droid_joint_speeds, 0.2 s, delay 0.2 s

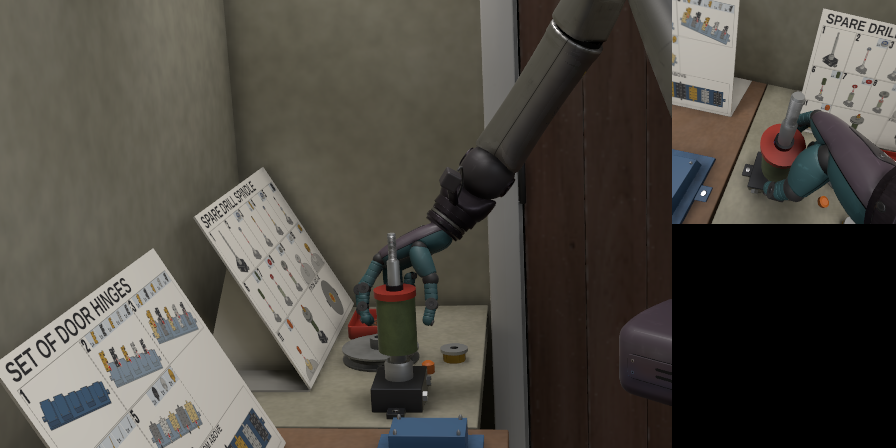R joints 4 33 11 110 70 34 -80, 495 182 123, -25 36 -90, 83 55 -1, 71, tips 15 3 124, 24 90 125, 7 90 125, -10 41 61, -22 40 56. Torso joints 674. Base. Camera -562 1080 559, 78 -59 -21, -61 -79 -7

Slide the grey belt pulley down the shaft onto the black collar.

[0.12, 0.14, -0.24, -0.49, -0.47, 0.36, 0.19, 0.28, 0.000, 0.000, 0.000, 0.000, 0.000, 0.000, 0.000, 0.000, 0.000, 0.000, -0.001, 0.007, 0.000, 0.000, 0.000, 0.000, 0.000, 0.000, 0.00]
